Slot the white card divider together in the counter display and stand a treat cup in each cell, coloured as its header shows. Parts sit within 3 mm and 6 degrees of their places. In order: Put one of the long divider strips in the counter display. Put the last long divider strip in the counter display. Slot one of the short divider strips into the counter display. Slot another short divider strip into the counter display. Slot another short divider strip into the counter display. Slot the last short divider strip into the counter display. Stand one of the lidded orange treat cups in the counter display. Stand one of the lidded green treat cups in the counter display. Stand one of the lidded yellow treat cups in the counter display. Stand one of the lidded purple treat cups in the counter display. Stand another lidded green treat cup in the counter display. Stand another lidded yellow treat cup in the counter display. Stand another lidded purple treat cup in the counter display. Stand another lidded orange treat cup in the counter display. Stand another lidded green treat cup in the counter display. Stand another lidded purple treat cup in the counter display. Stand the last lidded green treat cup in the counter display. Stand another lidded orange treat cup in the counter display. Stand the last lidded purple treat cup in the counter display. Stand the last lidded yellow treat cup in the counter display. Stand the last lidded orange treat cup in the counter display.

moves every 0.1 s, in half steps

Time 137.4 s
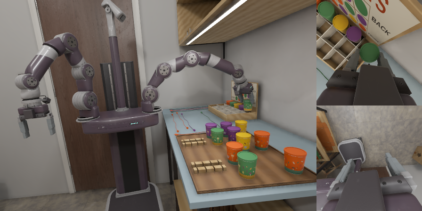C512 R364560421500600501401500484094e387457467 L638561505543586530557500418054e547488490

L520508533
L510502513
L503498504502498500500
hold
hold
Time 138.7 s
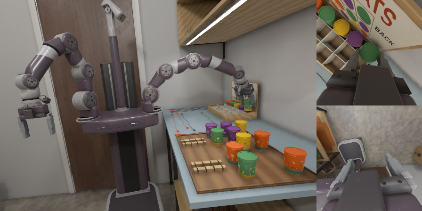C512 R364560420500600501401500484094e387457467 L640563507543585530558500418054e550491492

L503550506
L503540504
L500526502
L498514500
L498508500
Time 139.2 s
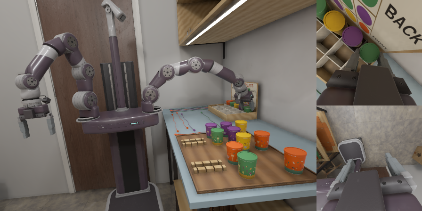C512 R364560420500600501401500484094e387457467 L641573508543585530557500418054e553496492

L500506500500500500506
L500502500
hold
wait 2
L498498500
hold
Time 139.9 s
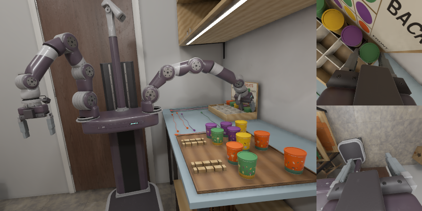C512 R364560420500600501401500484094e387457467 L641575508543585530557500418060e553497492

hold
hold
L484468490
L470442479
L459438458500502500500
L450456441499506504500
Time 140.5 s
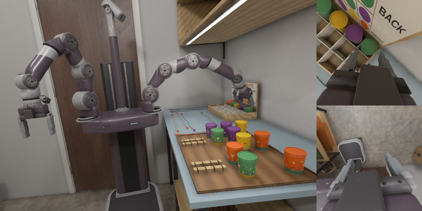C512 R364560421500600501401500484094e387457467 L636566504544585530557500418060e548489490

L443476422497508507500
L441494410497510507505
L438500407497512507500
L436502405495512507500
L436500405495510507500
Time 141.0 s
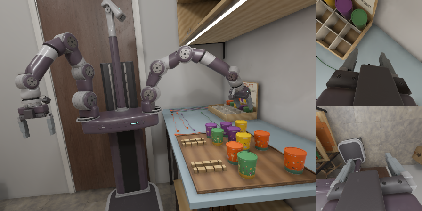C512 R364560420500600501401500484094e387457467 L621564481542588524549500413065e537481481

L438500405497510509500
L438502405497512509500
L436504405495512507500
Re500502500 L436502405495512507500e474484466
L438504409495510507500
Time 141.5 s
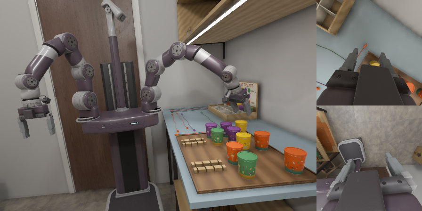C512 R364560420500600501401500484094e387457467 L605564456539590517539501408065e529477472

L449508425497506505500
L463512445
L479508471498502502500
L492502491
hold
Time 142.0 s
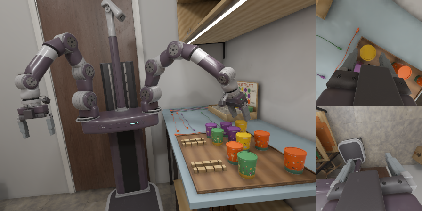C512 R364560420500600501401500484094e387457467 L597566444538591515536500407065e526477467

L498498500
L498500500
L494508501
L492516503500498500500
L494522503
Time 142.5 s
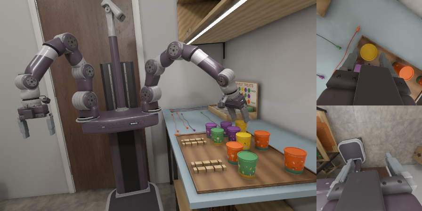C512 R364560420500600501401500484094e387457467 L596569444537591515537500407065e527477467

L498528502
L498526500
L498522500
L498514500
L498506502500500500487
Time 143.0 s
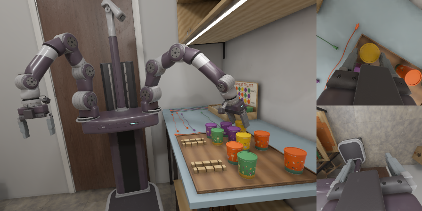C512 R364560420500600501401500484094e387457467 L596575444537591515537501407065e528480465

hold
hold
hold
L500496500
hold
hold
L498498502
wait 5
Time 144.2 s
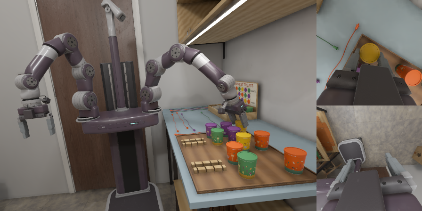C512 R364560420500600501401500484094e387457467 L596575444537592515537501407054e529481465

L498462502
L499428504
L500422514
L503438528500498500500
L508464551500496502500
